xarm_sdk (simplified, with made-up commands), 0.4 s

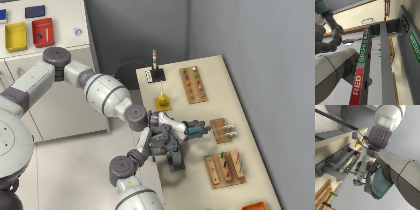R 706 45 956, 98 -10 -18, 10 99 0, 0, tips 24 49 133, 28 65 135, 9 55 79. L 832 84 904, 97 1 -26, -13 89 -44, 7, tips 21 -39 153, 23 -78 155, 9 -54 93. Base. Camera 416 -693 2241, 17 56 -81, 94 -34 -3
right.set_servo_cartesian([706.0, 45.0, 956.4, 179.0, 79.5, 173.1])
right.set_gripper_position(0)
right.move_thumb(24.1, 48.7, 133.1)
right.move_index(27.8, 64.7, 135.4)
right.move_middle(9.0, 54.9, 79.1)
left.set_servo_cartesian([832.1, 84.4, 903.9, -120.6, 59.3, -116.2])
left.set_gripper_position(50)
left.move_thumb(20.8, -38.6, 153.5)
left.move_index(23.4, -77.8, 154.7)
left.move_middle(8.8, -54.3, 92.8)
base.move(0.0, 0.0, 0.0)

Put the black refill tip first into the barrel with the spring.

right.set_servo_cartesian([706.0, 44.9, 949.9, 179.0, 79.5, 173.1])
right.move_thumb(24.3, 53.5, 130.7)
right.move_index(28.6, 59.9, 132.9)
right.move_middle(9.0, 54.9, 79.0)
left.set_servo_cartesian([832.2, 84.3, 903.8, -120.6, 59.3, -116.3])
left.set_gripper_position(54)
left.move_thumb(20.9, -38.4, 153.5)
left.move_index(23.3, -77.7, 155.1)
left.move_middle(8.8, -54.3, 92.5)
base.move(0.1, 0.0, 0.0)
